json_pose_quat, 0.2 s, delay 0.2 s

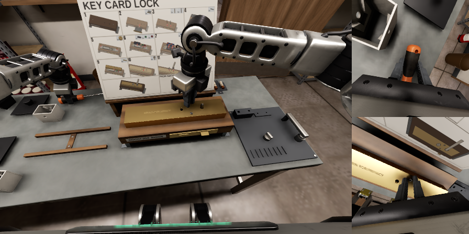R 436 -54 129, 0 1 -100, 70 -71 0, 15. L 581 476 12, 8 31 -95, 94 28 17, 33. Base. Head -1 53. Camera 114 -2 468, 60 -1 -80, -2 -100 0
{"right": {"position": [0.436, -0.054, 0.129], "rotation": [0.003, -0.925, -0.381, -0.001], "gripper": 0.015}, "left": {"position": [0.581, 0.476, 0.012], "rotation": [0.061, -0.581, -0.797, -0.152], "gripper": 0.033}, "base": [0.000, 0.000, 0.000], "head": [-0.022, 0.922]}

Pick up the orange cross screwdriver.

{"right": {"rotation": [-0.001, -0.925, -0.380, 0.001], "gripper": 0.000}, "left": {"gripper": 0.023}}
